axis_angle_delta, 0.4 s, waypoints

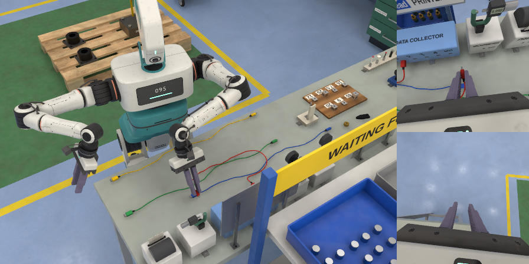R 383 -428 136, 6 -42 -91, -99 -13 0, 34. L 543 -1 86, 41 8 -91, 18 -98 -1, 12. Base. Camera 1463 -343 1412, -65 25 -71, 37 93 -1

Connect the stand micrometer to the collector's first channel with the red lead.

right position: 0.0 0.0 0.0; rotation: 0.88 0.46 -0.06 0.1
left position: 3.9 -7.6 -2.2; rotation: -0.44 -0.80 -0.42 0.6; gripper: 0.0
base: 0.0 0.0 0.0
